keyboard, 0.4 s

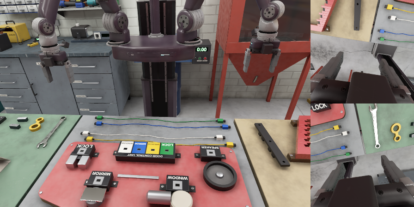R -439 357 815, 0 100 1, -99 0 13, 94. L 422 338 795, 0 100 0, -99 0 13, 94. Base. Camera 618, -2 52 85, 100 5 0

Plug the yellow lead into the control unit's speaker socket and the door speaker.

R> w1 L> d1 w1 B 47 8 1.2
